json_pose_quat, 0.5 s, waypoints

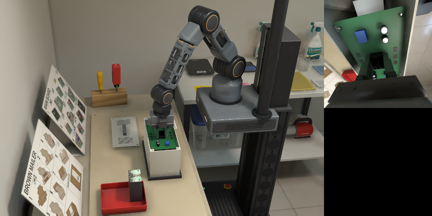R 397 215 953, 0 1 -100, -100 0 0, 27. Base. Camera 595 1575 1920, -12 -84 -52, -99 13 2
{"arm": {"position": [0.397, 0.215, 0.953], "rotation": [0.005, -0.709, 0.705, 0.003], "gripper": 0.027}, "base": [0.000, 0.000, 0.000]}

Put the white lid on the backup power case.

{"arm": {"position": [0.397, 0.215, 0.951], "rotation": [0.004, -0.709, 0.705, 0.002], "gripper": 0.043}, "base": [0.000, 0.000, -0.001]}
